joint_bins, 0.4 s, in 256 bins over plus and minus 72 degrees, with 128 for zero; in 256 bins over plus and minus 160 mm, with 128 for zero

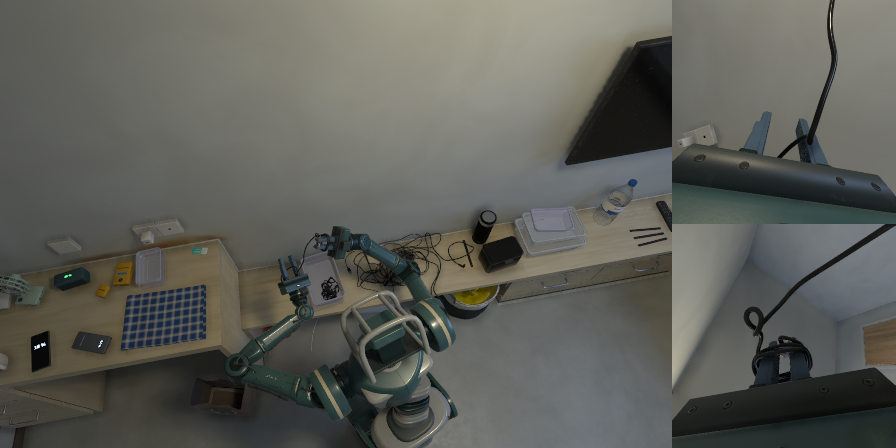R joints 56 16 -27 107 131 -24 72, 443 -1 658, 6 76 65, -50 59 -64, 14. L joints 91 46 -99 126 -32 -74 73, 534 108 491, 90 -18 40, 4 -88 -48, 36. Torso joints 152. Base. Camera -240 236 1998, 46 -21 -86, -52 -85 -7

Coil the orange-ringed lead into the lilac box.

129 128 128 127 127 131 128 1 128 128 128 128 129 127 128 83 128 128 128 128
